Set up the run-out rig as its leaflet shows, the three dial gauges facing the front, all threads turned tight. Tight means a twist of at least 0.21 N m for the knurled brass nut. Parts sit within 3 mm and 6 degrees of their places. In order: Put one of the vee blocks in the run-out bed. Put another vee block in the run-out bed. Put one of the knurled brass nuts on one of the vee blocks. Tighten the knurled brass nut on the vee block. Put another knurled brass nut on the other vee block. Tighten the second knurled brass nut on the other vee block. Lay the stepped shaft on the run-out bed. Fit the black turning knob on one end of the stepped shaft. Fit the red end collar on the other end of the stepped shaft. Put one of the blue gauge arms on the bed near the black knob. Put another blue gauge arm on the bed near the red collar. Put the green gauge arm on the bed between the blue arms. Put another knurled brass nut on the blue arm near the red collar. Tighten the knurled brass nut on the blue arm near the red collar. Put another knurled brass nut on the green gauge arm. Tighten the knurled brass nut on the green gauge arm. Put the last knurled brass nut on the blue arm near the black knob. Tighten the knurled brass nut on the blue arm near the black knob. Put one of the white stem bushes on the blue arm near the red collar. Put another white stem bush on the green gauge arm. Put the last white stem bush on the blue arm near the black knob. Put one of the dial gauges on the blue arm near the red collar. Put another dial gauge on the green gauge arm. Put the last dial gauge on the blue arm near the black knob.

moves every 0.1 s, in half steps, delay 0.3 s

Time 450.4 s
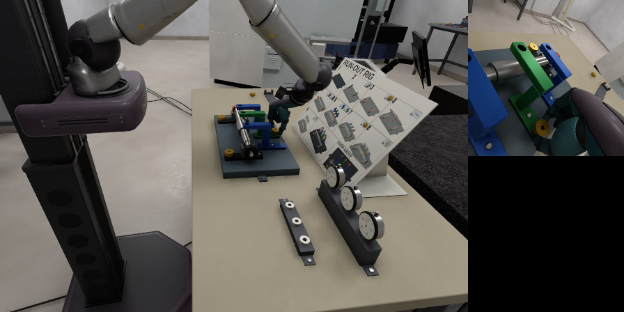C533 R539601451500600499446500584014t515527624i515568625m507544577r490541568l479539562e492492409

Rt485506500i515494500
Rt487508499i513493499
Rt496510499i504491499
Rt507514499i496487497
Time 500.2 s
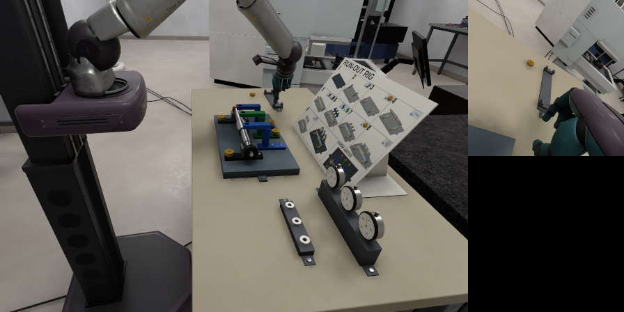C533 R544592504500600507508493599015t515525624i516566624m507544574r490540565l479539559e488486429

R458510626497502500500e478530597
R456510626497502500500e474534599
R456510626494504500500e471540596
R456512626e468548593
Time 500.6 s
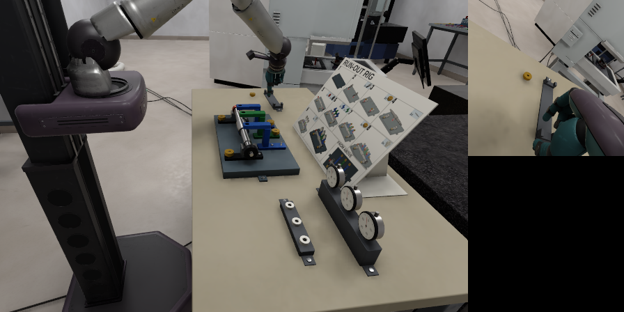C533 R539594525500600505510495599020t515522624i515571625m506544574r490540566l479539560e487490445

R458510626496504499500
R458514620496502499500
R466522599
R473532569499502499500
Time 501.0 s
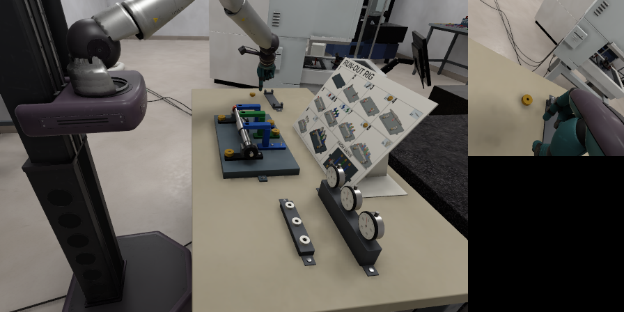C533 R531596549500600502512498599021t515521624i515572625m506544574r490540566l479539560e479497466

R486528537
R493516516
R496506504500500500500
R496502501
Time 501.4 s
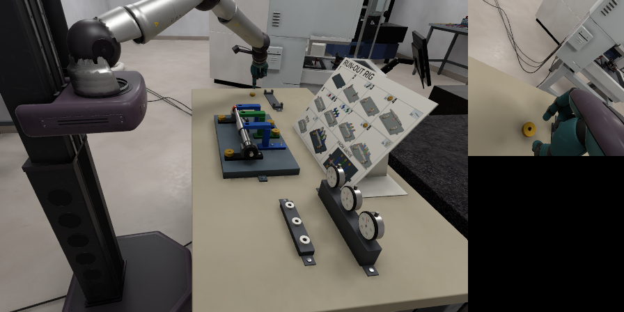C533 R527600562500600500513500599021t515521624i515572625m506544574r490540566l479539560e475504475

hold
hold
R496524501
R494544503
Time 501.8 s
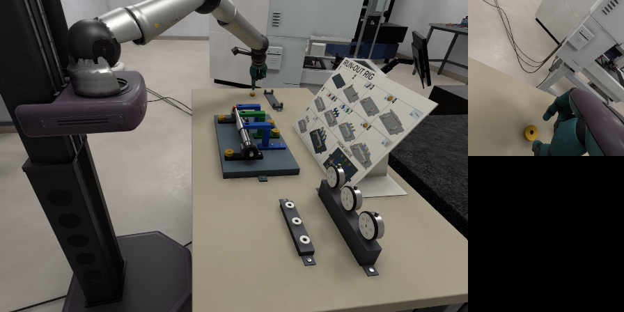C533 R527601563500600500513500599021t515521624i515572625m506544574r490540566l479539560e475506477

R494558503
R497552503
R497534500
hold
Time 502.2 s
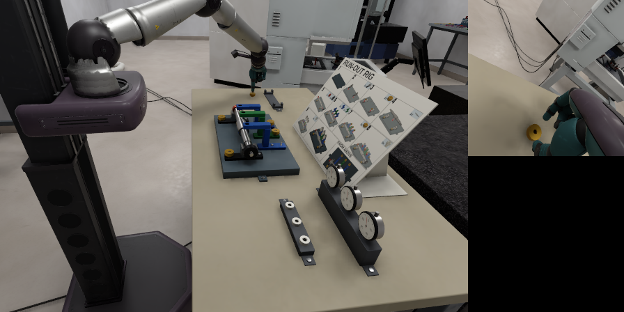C533 R526605563500600500513500599021t515521624i515572625m506544574r490540566l479539560e475508477

hold
hold
Rt500505500i500496500
hold
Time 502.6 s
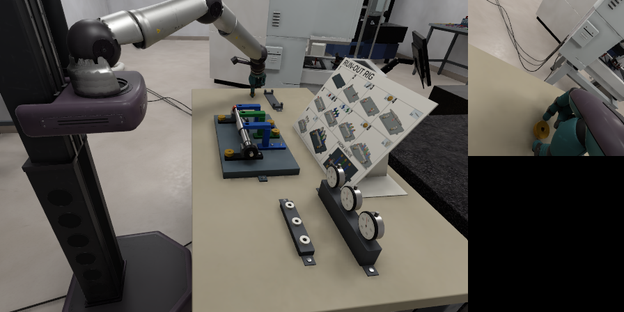C533 R526611563500600500513500599021t515521624i515572625m506544574r490540566l479539560e476513478

Ri500496500
Rt500504500i500496500
Ri500496500
Rt500499500i500498500
Rt500505499i500494499m500500499l500500499
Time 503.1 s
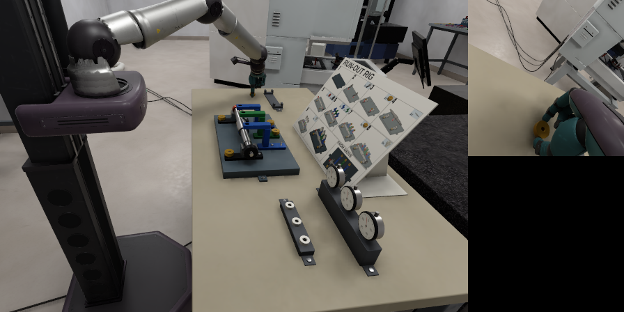C533 R526611563500600500513500599015t515526624i516568625m506544574r490540566l479539560e476513478

Rt501511497i501488496m500500497r500500497l500500497
Rt502517496i502484495l501500497
Rm500500497r500500497
Rt501517495i502485495m500500497r500500497l501501498
Rm500500497l501500498
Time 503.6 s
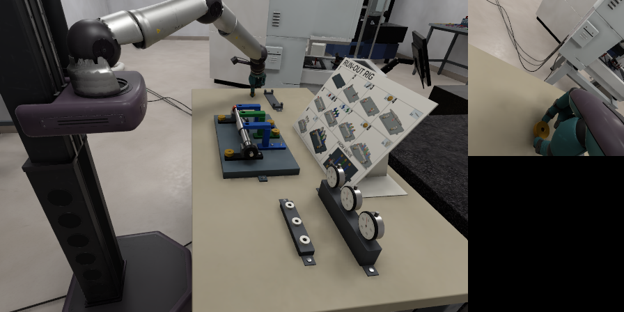C533 R526611563500600500513500599012t515527624i515565625m506544572r490540564l478539558e476513478

Rm500500497r500500497l500500498
Rm500500497r500500497l500500498
Rl501498500
Rl501499501
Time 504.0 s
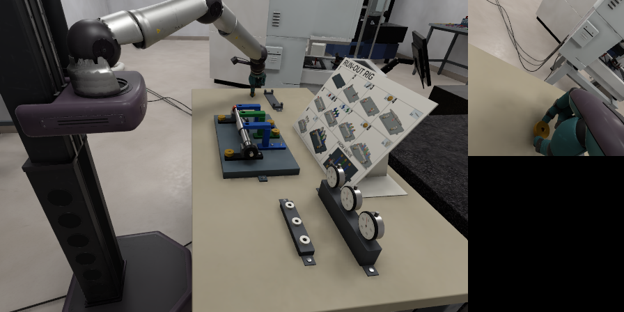C533 R526611563500600500513500599012t515528624i515565625m507544569r490540561l479540555e476513478

Rm500500499
Rl501499501
hold
hold
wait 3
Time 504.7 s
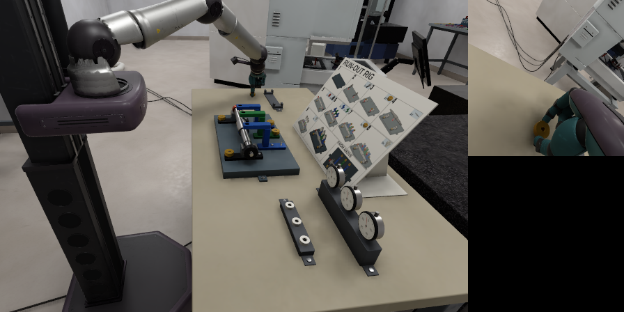C533 R526611563500600500513500599011t515528624i515565625m507544566r490540559l480537555e476513478

hold
R497478500
R497454494500498500500
R500422477500494500500
R503408455500488500500
R516418425500482500500
R523444401500480500500
R534474384500480500500e539464422
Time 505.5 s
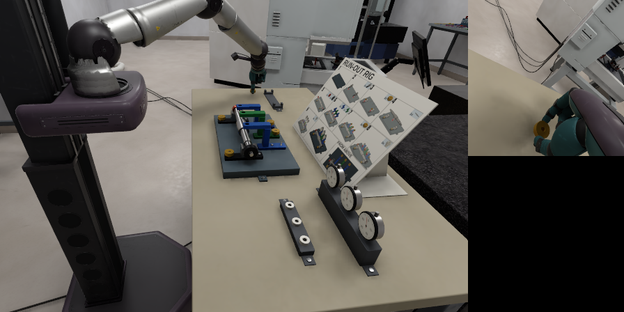C533 R527602561500600500511500599011t515528624i515565625m507544566r490540559l480537555e476504474

R536490377499480501500e541478422
R537496376499480501500
R539498374499480501500
R539498374500482500500
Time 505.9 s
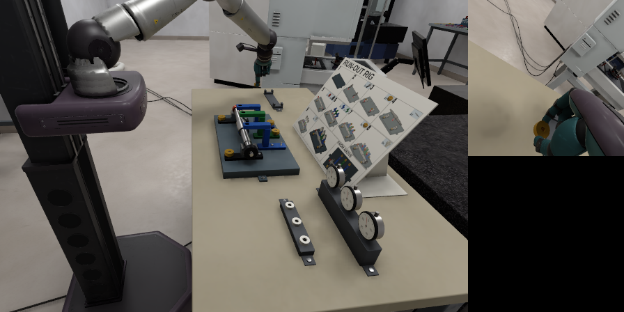C533 R530593547500600501502499600011t515528624i515565625m507544566r490540559l480537555e480496464

R539498374500482500500
R537498376500482500500
R536498374499480501500
R529500373499480501500
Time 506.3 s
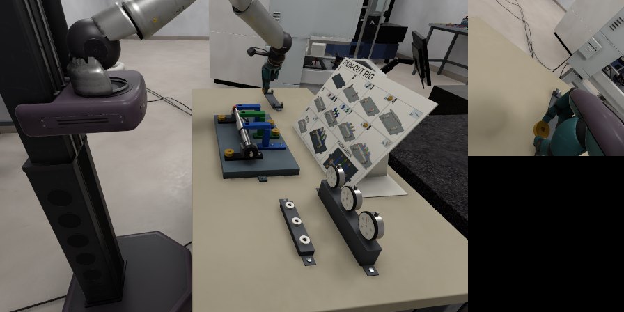C533 R538593523500600501489499599011t515528624i515565625m507544566r490540559l480537555e487492447

R518500370499480501500e517504435
R505500368500480500500
R496498368499480499500
R491498368499482499500
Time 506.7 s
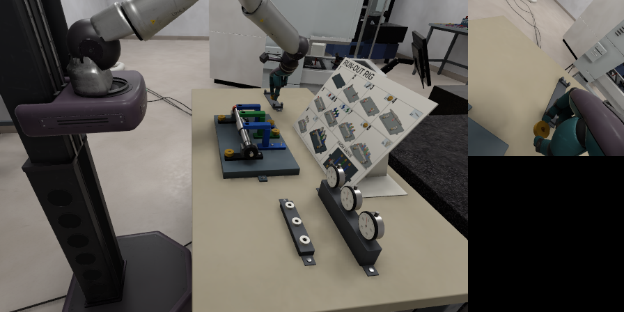C533 R544592504500600501479499598011t515528624i515565625m507544566r490540559l480537555e490492438

R489498370497482500500
R486498370499482501500
R486498370499480501500
R488498368499480501500
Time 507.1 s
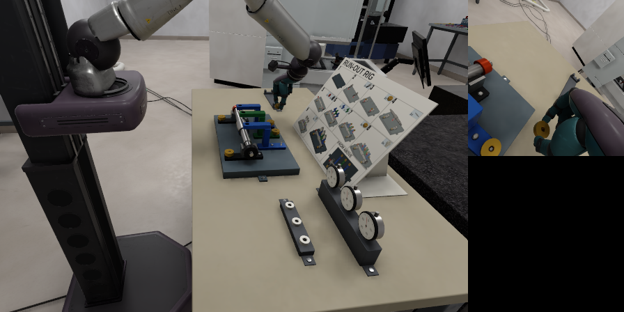C533 R545592479501600501467500594011t515528624i515565625m507544566r490540559l480537555e490488423

R485498368499480501500e500506446
R485500368499482501500e500508449
R486502375500482500500
R489516401500486500500
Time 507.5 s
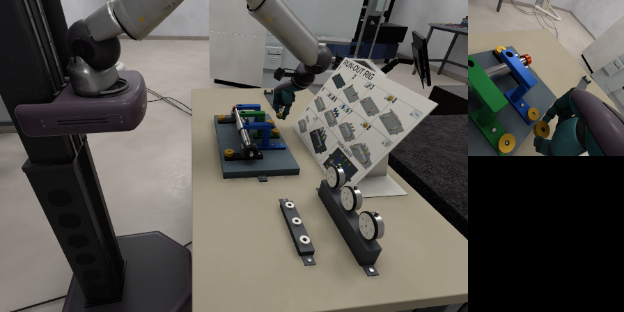C533 R543592459500600500458500591011t515528624i515565625m507544566r490540559l480537555e489487414

R492530432500490500500
R495530466499494501500
hold
hold
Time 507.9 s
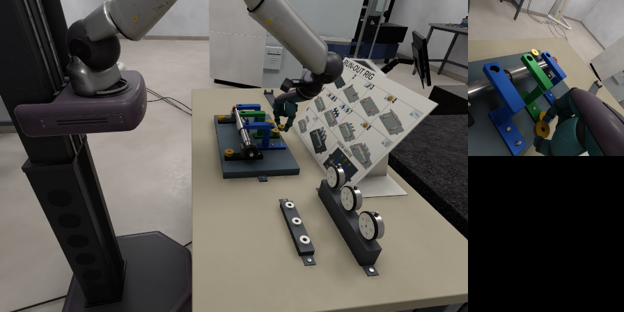C533 R541592438500600501449500586011t515528624i515565625m507544566r490540559l480537555e488486406

hold
hold
R497502503
R497506503
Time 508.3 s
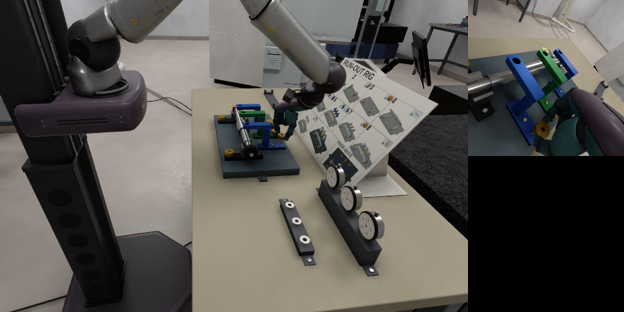C533 R541596433500600500446500584011t515528624i515565625m507544566r490540559l480537555e490489404

R499510501499500501500
R499510501
R499510501
R497508503
R497508503
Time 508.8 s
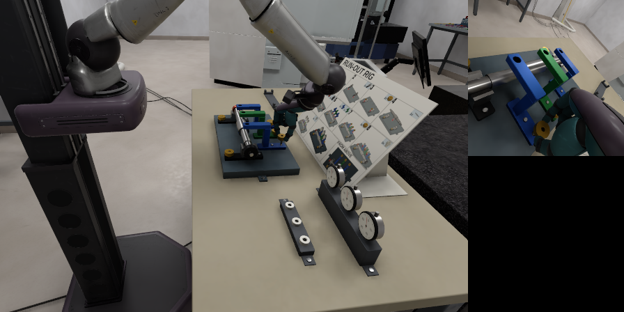C533 R541597433499600500446500584011t515528624i515565625m507544566r490540559l480537555e490490404

R497508503
R499510501
R497512500
R496512501
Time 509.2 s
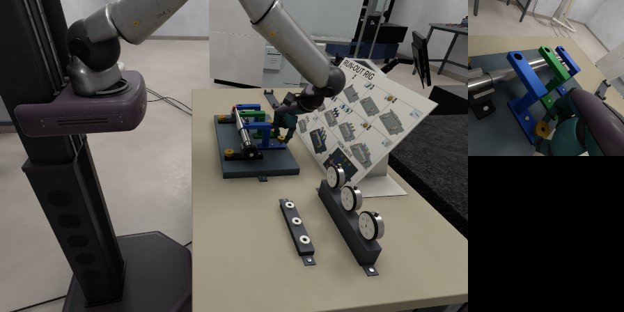C533 R541599433499600499446500584011t515528624i515565625m507544566r490540559l480537555e491491404

R496508501
hold
hold
Rt500503500i501498500m500500508r500500507l499502504
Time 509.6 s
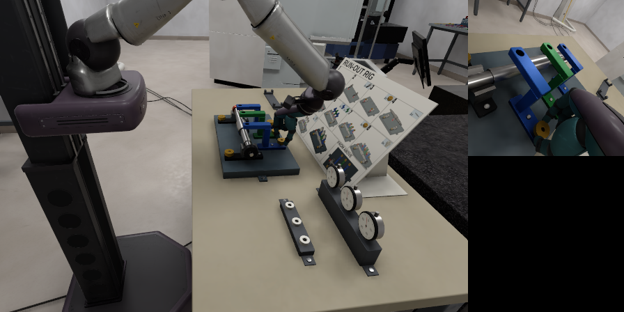C533 R541601433499600499446500584011t516528624i515565625m507544566r490540559l480537555e491492404

Rt500509498i501492498m500500506r500501505l499502502
Rt501516496i503485496m500500502r500501501l500502500
Rt501517495i502484495m500500497r500500497l501501497
Rt501517495i502484495r500500497
Rm500500497r500500497l500500498
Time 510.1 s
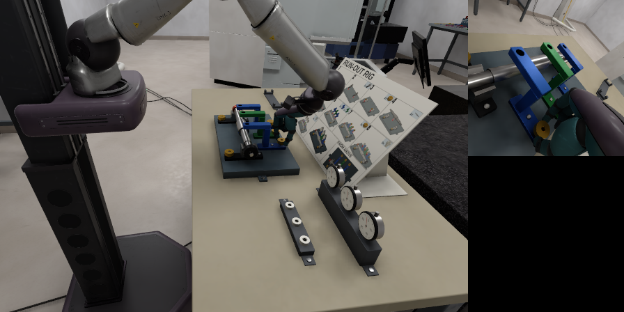C533 R541601433499600499446500584012t516528624i515565625m507544571r490540564l479539558e491493404

Rm500500497l500500498
Rm500500501r500500501l500500501
Rt500501499i500499499m500500503r500500503l501500502
Rt500495500i500505500m500500505r500500504l501500503
Rt496496500i504504500m500500504r500500503l500500503
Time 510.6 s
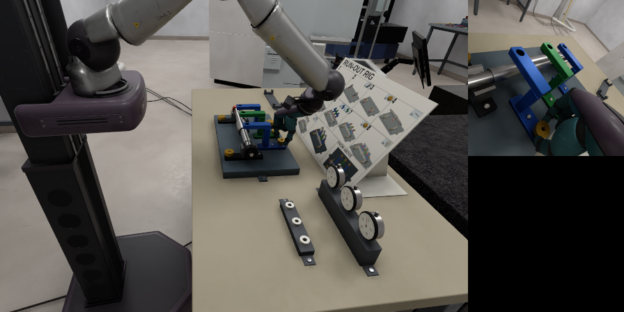C533 R541601433499600499446500584011t515528624i515565625m507544567r491540559l479540554e491493404

Rt490499500i510501500m500500503r500500503
Rt485504500i514496500m500500502l500500502
Rt486507500i513493500m500501502r500500502
Rt494509500i506492500l501500501
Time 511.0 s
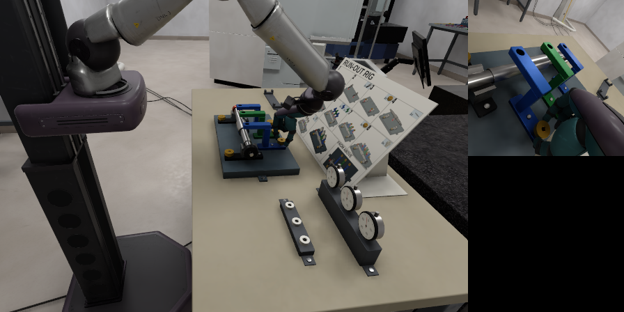C533 R541601433499600499446500584017t513524624i517569625m507543572r491540564l479539557e492493404

Rt504513500i497488498r500500501
Rt512517498i492483495m500500501r500500501l500500501
Rt515512498i492486495
Rt515511498m500500501r500500501l500500501
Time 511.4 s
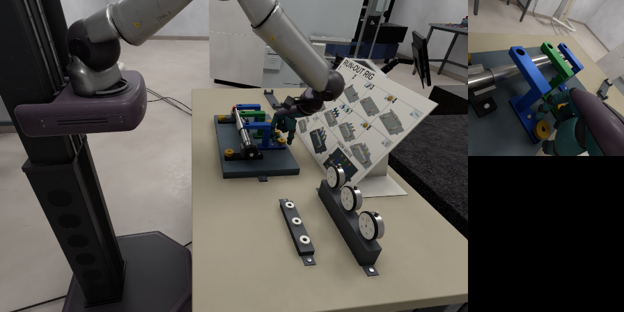C533 R541601433499600499446500584006t499532624i531561625m507544574r491540566l479539559e492493404

hold
Rt514513497i493487494
Rt514514496i493486494m500500501
Rt515516494
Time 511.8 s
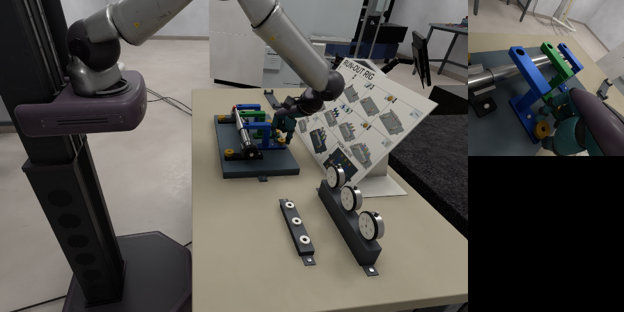C533 R541601433499600499446500584004t503533625i528560625m507544575r491540567l479539560e492493404

Rt514517494i495484494
Rt513518493r500500501l500500501
Ri497483494
Rt504500499i496501499
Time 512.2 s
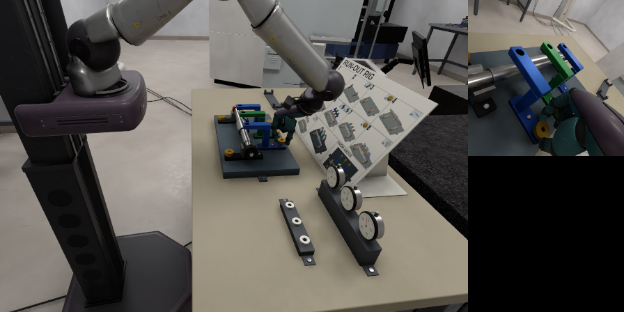C533 R541601434499600500446500584009t507530625i522563625m507544576r491540567l479539560e492493404

Rt503498500i498503500
Rt501496500i499505500
Rt499497500i502504500
Rt493499500i508501500
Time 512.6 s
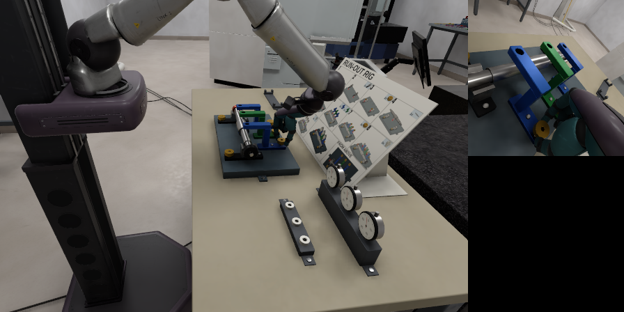C533 R541601434499600500446500584012t514527624i516565625m507544576r491540568l479539561e492493404

Rt487503500i513497500
Rt485507500i514493500
Rt491509499i509492499
Rt500512499i500489498
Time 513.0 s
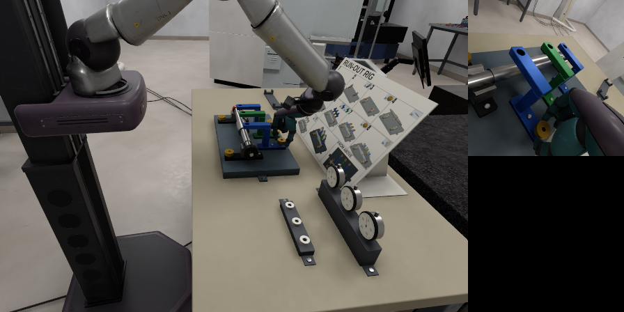C533 R541601433499600499446500584018t513524624i518569625m507544576r491540568l479539561e492493404

Rt509515498i493485496
Rt513517497i491483494
Rt515511499i493487496
hold
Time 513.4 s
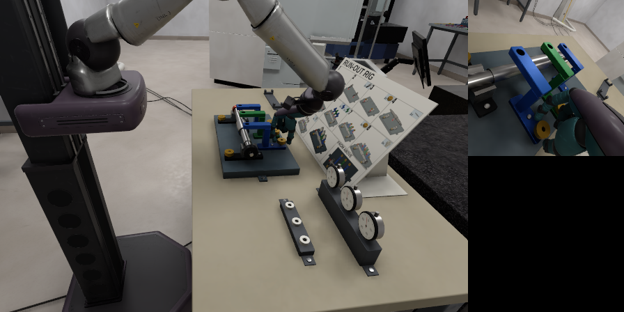C533 R541601433499600499446500584003t500534624i530559624m507544576r491540568l479539561e492493404

Rt515511497i493487494
Rt515513496
Rt515514495i493486493
Rt514516494i494485493
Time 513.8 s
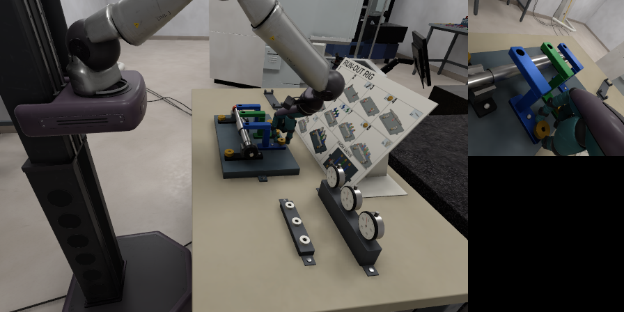C533 R541601433499600500446500584004t503533625i528560625m507544576r491540568l479539561e492493404

Rt513518494i494484494
Rt512519494
Ri498483494
Rt503499500i498502500
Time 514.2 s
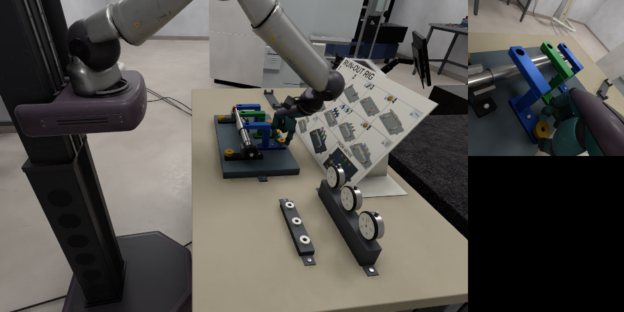C533 R541601433499600499446500584010t509529624i522563625m507544576r491540568l479539561e492493404

Rt501496499i499505500
Rt499496499
Rt495498500i505503500
Rt489502500i511499500
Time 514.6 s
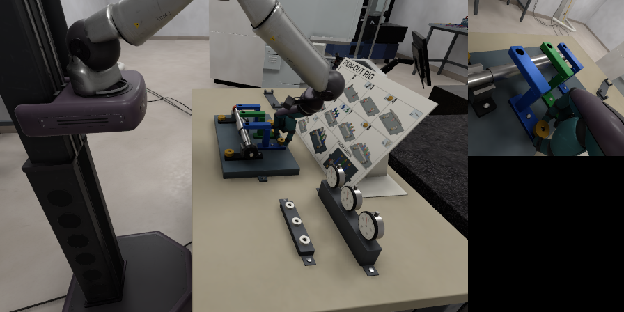C533 R541601433499600500446500584012t515528625i515565625m507544576r491540568l479539561e492493404

Rt485506500i515494500
Rt487508500i512493500
Rt496510500i504491499
Rt507514499i496487497
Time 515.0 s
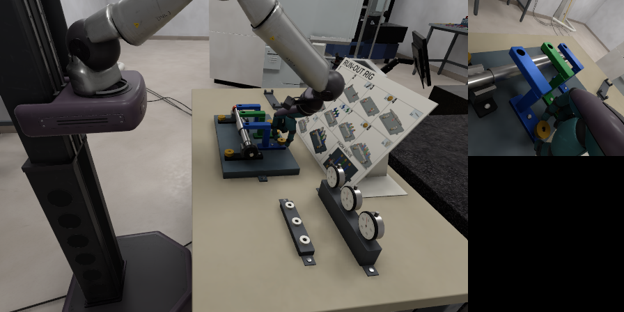C533 R541601433499600499446500584018t510524624i520569625m507544576r491540568l479539561e492493404

Rt513517497i491483494
Rt515511498i492487495
hold
Rt515511498
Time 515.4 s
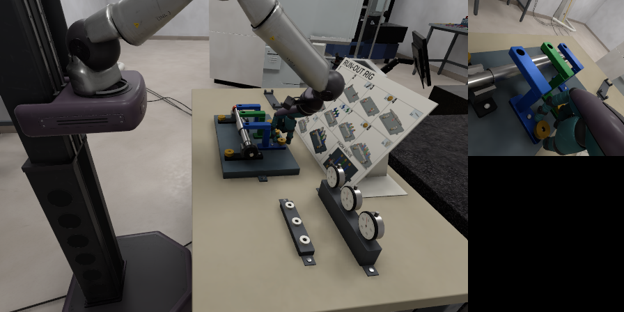C533 R541601433499600499446500584003t500534624i530559625m507544576r491540568l479539561e492493404

Rt514513496i494487494
Rt514514495i493486494
Rt514516495
Rt514517494i495484494
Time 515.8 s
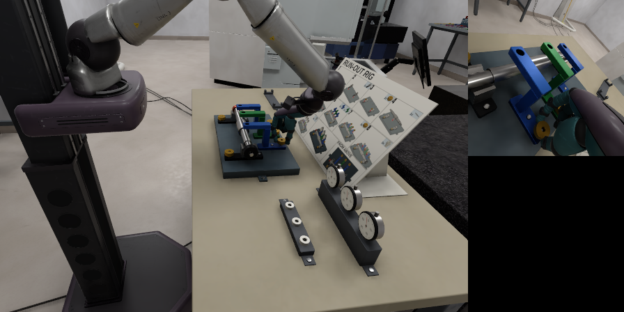C533 R541601433499600500446500584005t504532625i527560625m507544576r491540568l479539561e492493404

Ri496484494
Rt511520493
Rt503500499i496501499
Rt501498499i499504500
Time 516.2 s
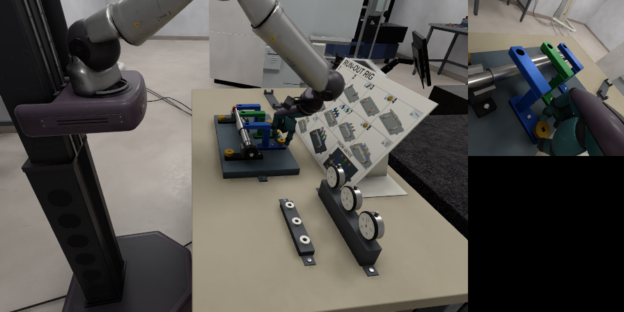C533 R541601433499600500446500584010t510529625i521563625m507544576r491540568l479539561e492493404

Rt500496500i500505500
Rt498498500i503503500
Rt492500500i509500500
Rt486504500i514496500
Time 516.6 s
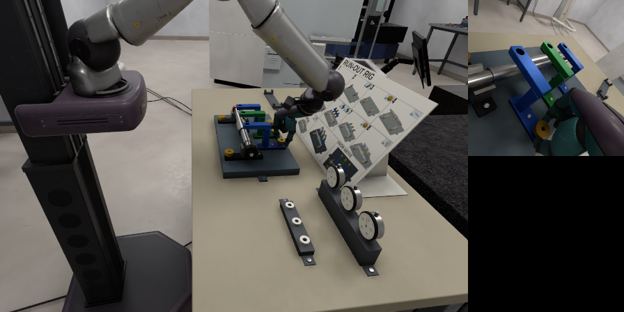C533 R541601433499600500446500584015t515526624i515567625m507544576r491540568l479539561e492493404

Rt485507500i514493500
Rt492509500i507492500
Rt503512499i499489498
Rt511516498i492484495
